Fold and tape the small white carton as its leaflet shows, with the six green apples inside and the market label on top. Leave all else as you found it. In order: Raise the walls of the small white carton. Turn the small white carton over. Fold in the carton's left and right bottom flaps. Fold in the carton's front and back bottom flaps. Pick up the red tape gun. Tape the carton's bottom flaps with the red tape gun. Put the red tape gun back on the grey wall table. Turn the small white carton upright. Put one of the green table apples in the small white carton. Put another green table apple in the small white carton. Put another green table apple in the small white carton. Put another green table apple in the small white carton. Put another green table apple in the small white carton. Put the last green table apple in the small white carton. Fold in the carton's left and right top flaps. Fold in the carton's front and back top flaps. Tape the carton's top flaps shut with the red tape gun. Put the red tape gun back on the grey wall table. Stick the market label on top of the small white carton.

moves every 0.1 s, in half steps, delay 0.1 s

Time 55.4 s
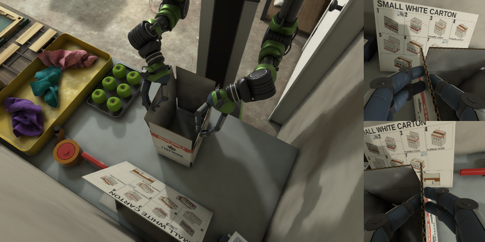C564 R470692361482566427408514536000t500491645i512506647m488507646e489690484 L513692338447558438420491560000t500511646i512493647m488496645e589692436

R501500504501504503500
R508498503504506506500 L496500499499498496500
R514498503507512511500 L492498499496492492500
R520498503508516513500 L488498498495488490500
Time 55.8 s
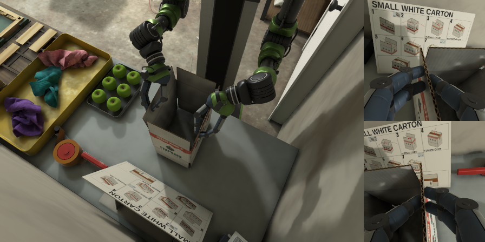C564 R470692361478566428409513539000t500491645i512506647m488506646e489690485 L512693337446558439422491562000t500511645i512493647m488496645e588692434

R520498503508516513500t500509496i500492497m500495498 L487498500495488492500t500489495i500508496m500501499
R516498504505512508500t500503499i500497499m500498499 L491498501496492494500t500497499i500503499m500501500
Rt500499500i500501500m500501500 Lt500501500i500499500m500501500
Rt500498500i500502500m500501500 Lt500503500i500498500m500499500
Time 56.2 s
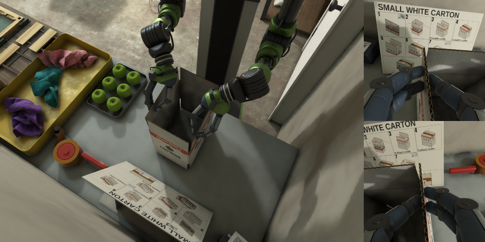C564 R473692361467567434412504548000t500491645i512507647m488507646e486690485 L509692336453559434417496556000t500510645i512493647m488494646e588692434

Rt500497500i500503500m500503500 Lt500504500i500496500m500497500
Rt500496500i500504500m500504500 Lt500504500i500495500m500496500
Rt500489500i500513500m500511500 Lt500510500i500488500m500487500
Rt500491500m500510500 Lt500507500
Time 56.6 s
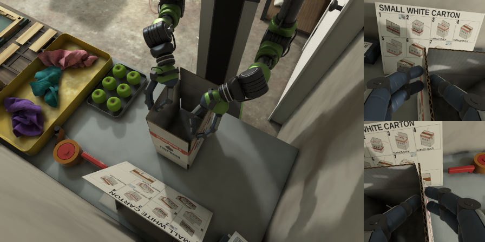C564 R473692361466567434413504549006t500487645i512510647m488510646e486690485 L509692336453559434417497556007t500515645i512489647m488492646e588692434

Lt500505500m500490501
hold
R501498503t500499500m500502500
Ri500500499
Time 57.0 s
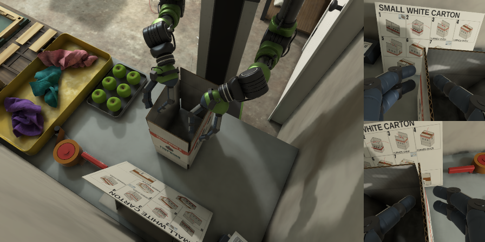C564 R473692361466567434413504549025t500478645i512521647m488520646e486690485 L509692336453559434417497556025t500522645i512479647m488480647e588692434

hold
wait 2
R501472503 L501476503
R502446501 L499450502
R508424496499496497500t500504499i500498499m500497499 L498428499
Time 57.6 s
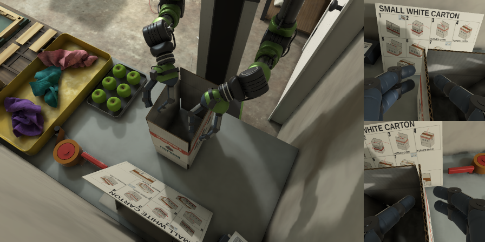C564 R473690361466567434413504549026t500478645i512521646m488521646e486690485 L509690337453559434417497556026t500522645i512479647m488479647e588692434

R518422492501490492500t500501500i500501500m500500501 L491422495505502498500t500499500i500501500m500501500
R541434491506476477500t500504499i500498500m500497500 L468432482515504495500
R566448498511462464500t500499501i500500501m500500501 L441450468525506490500
R587466523516450450500 L413472454540506483500
